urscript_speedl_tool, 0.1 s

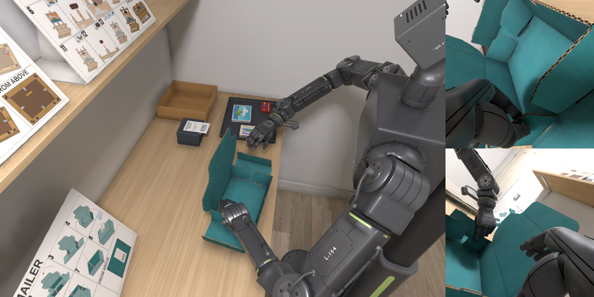R 153 798 854, -38 84 -38, -60 -54 -60, 81, tips 13 -10 103, 18 89 104, 3 90 105, -11 90 102, -24 88 86. L 16 911 599, -36 93 7, -19 0 -98, 0, tips 13 -38 103, 14 -48 104, 6 -38 53, -9 -36 47, -18 -35 43. Base. Camera 1763, 1 69 73, 100 -1 0

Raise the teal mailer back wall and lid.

speedl(in_tool([-0.112, -0.185, -0.021, -0.62, -0.13, 0.12]), a=5) # right
rq_move(0) # right
set_thumb([0.000, 0.000, 0.000]) # right
set_index([0.000, 0.000, 0.000]) # right
set_middle([0.000, 0.000, 0.000]) # right
set_ring([0.000, 0.000, 0.000]) # right
set_little([0.000, 0.000, 0.000]) # right
speedl(in_tool([0.000, 0.000, 0.000, 0.00, 0.00, 0.00]), a=5) # left
rq_move(253) # left
set_thumb([0.000, 0.000, 0.000]) # left
set_index([0.000, 0.000, 0.000]) # left
set_middle([0.000, 0.000, 0.000]) # left
set_ring([0.000, 0.000, 0.000]) # left
set_little([0.000, 0.000, 0.000]) # left
set_base([0.000, 0.000, 0.00])
